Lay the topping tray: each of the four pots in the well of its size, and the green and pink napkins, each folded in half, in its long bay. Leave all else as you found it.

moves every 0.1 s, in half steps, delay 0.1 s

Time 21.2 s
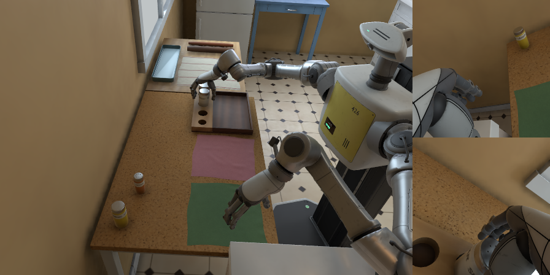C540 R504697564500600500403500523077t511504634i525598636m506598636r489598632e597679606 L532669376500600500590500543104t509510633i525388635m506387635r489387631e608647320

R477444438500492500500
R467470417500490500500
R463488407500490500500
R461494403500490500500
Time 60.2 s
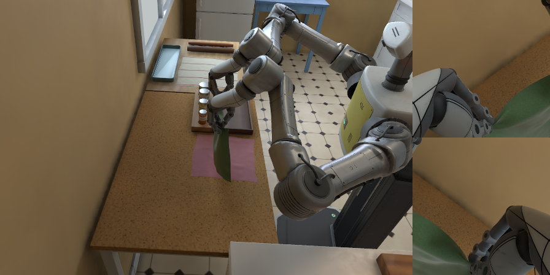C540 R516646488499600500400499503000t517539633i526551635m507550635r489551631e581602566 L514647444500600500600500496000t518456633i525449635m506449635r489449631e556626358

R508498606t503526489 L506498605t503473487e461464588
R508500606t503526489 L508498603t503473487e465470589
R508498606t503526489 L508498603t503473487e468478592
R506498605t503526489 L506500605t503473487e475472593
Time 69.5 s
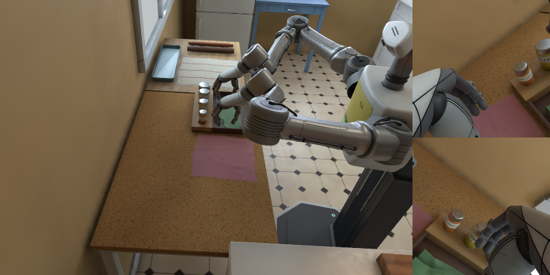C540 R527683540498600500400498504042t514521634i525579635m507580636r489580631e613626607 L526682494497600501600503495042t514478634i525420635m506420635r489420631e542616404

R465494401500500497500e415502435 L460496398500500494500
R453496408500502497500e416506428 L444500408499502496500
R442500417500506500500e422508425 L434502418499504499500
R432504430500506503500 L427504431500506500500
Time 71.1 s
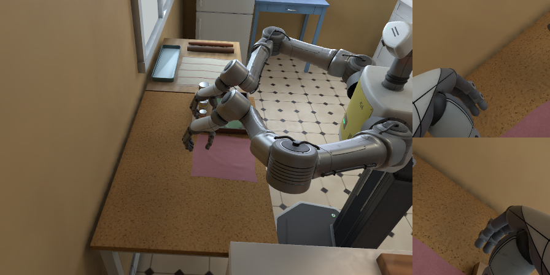C540 R504683505500600500400500510042t514521634i525579635m507580636r489580631e580629577 L499683458500600500600500490042t514478634i525420635m506420635r489420631e551617370

hold
hold
hold
R500520500 L500520503
R497544500 L496544504
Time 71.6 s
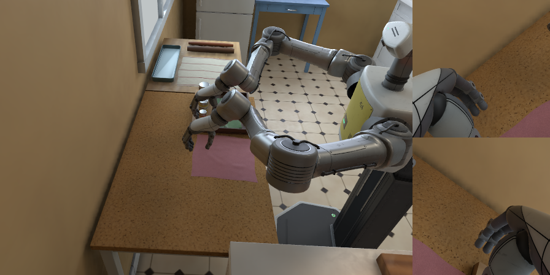C540 R503683505500600500400500510042t514521634i525579635m507580636r489580631e580629577 L499683458500600500600500490042t514478634i525420635m506420635r489420631e551617370

R493568501497500500500e494542494 L493568504501500499500e490524507
R492582503e496548493 L492582503e487552513
R496586501 L494584503503498500500e487568510
R499582501 L499580501e490562510
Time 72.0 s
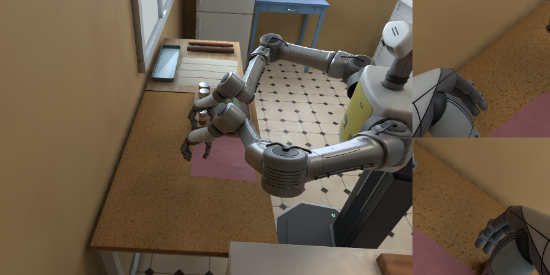C540 R502699505501600499400501510042t514521634i525579635m507580636r489580631e579637576 L497699459501600501600499490042t514478634i525420635m506420635r489420631e548624372

R501562501 L503564500
R503548500 L506550500
R503532500 L503532500
R503522500 L501520501
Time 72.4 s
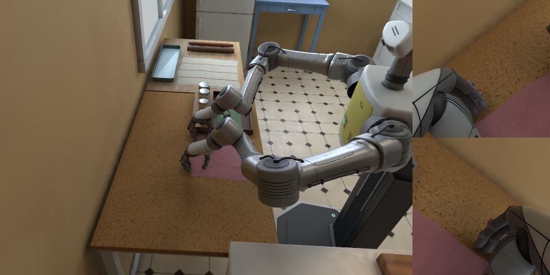C540 R501712505500600499400500510042t514521634i525579635m507580636r489580631e579646575 L497712459501600502600499491042t514478634i525420635m506420635r489420631e547635373

R501510501 L501510501
Rt500501500
hold
hold
R500504500t500503500i500497500m500497500r500497500 L499504501t501496500i500503500m500503500r500504500
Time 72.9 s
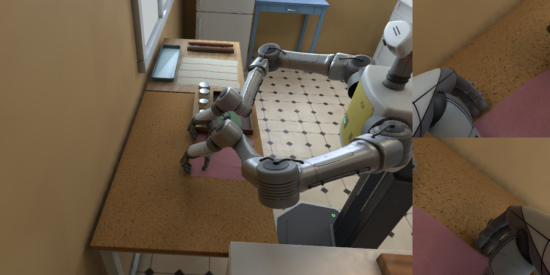C540 R501713505500600499400500510042t514521634i525579635m507580635r489580631e579648575 L497713459501600502600499491042t514478634i525420635m506420635r489420631e547637373

R497504500t501505500i500495500m500495500r500496500 L497502503t501495500i500504500m500504500r500505500
R494502500r500496500 L497502503m500504501r500505500
R494502500t500501500i500495500m500495500r500496500 L494502503t501494499i500504500m500504500r500505500
R496504499i500495500m500495500r500496500 L494502503t501493499i500504500m500505500r500505500
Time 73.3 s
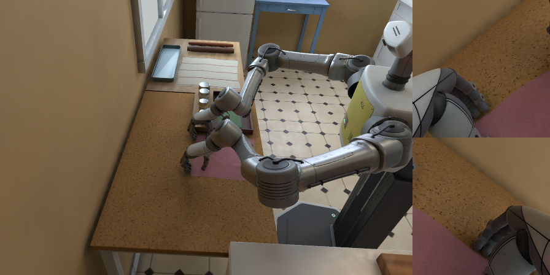C540 R500713505500600499400500510038t514521634i525575635m506575635r489576631e579648574 L496713459501600502600499491037t514477635i525424635m506424635r489425631e547637374

R496504499i500495500m500495500r500496500 L494502503i500504500m500504500r500505500
R496502499i500495500m500495500r500496500 L494502503t501495500i500504500m500504500r500505500
R496504499i500495500m500495500r500496500 L494502503t501495500i500504500m500504500r500505500
R496504499i500495500m500495500r500496500 L494502503t501494500i500504500m500504500r500505500
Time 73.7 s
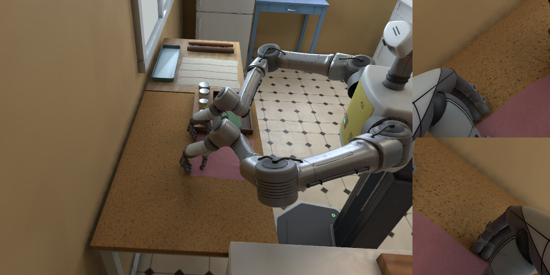C540 R499713505500600499400500510035t513518634i525570636m506569635r489571631e579648574 L495713460501600502600499491031t514477635i525429635m506429635r489431631e547637374

R496504499i500495500m500495500r500496500 L494502503t501492499i500504500m500504500r500505500
R494504497i500494500m500495500r500496500 L493502504t502490499i500504500m500504500r500505500
R494504497i500494500m500495500r500496500 L493502504i500504500m500504500r500506500
R496504499i501494500m500495500r500496500 L494502503t502491499i500504500m500504500r500506500
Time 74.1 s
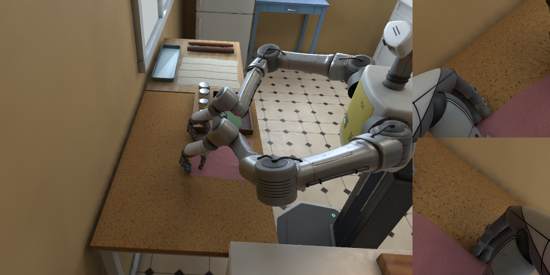C540 R498713504500600499400500510029t513517634i524563636m506563635r489566631e578648573 L493713460501600502600499491025t514476635i525434635m506435635r489438632e546637375

R496504499i501494500m500495500r500496500 L494502503t502490499i500504500m500504500r500506500
R496504499i500494500m500495500r500496500 L494502503i500504500m500504500r500506500
R497504497i500494500m500495500r500496500 L494502503t502490499i500504500m500504500r500506500
Ri500494499m500495500r500496500 L499502501t502490499i500504500m500504500
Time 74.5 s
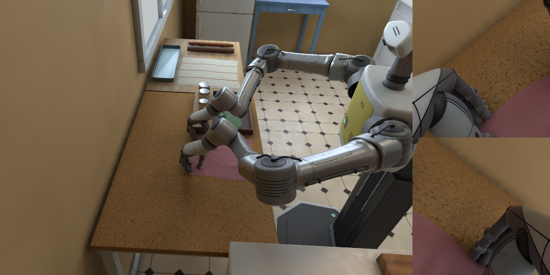C540 R496713504500600499400500510022t513518634i525556636m506557635r489561631e578648572 L492713461501600502600499491018t515473635i525439635m506439635r489445632e546637376

R506502497m500495500r500496500 L503502500t502490499i500505500m500505500
R508502497t502519497i498494497m500497498r500493500 L504502499t501495499i500505500m500505500
R510502499t503530493i497489495m499494496r500493500 L507502499i500505500m500505500
R510502499t504537489i496485493m499492495 L508502500i500505499m500505500
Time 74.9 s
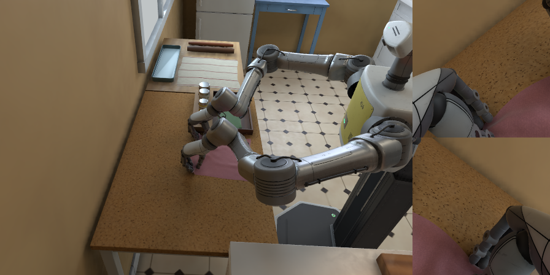C540 R497713504500600499400500510007t515526634i524548633m506551634r489555631e578648572 L493713461501600502600499491009t515470635i525444636m506445636r489449632e546637376

R508500500t502527491 L508502500t502484496i498506497m500502498
R511500500t502526490m500492497 L511502500t503474492i497511495m500505497
R511500500t503527490i496486493 L513502499t504468487i496513493m500508495
R510500501t503527489 L510498499t503473488
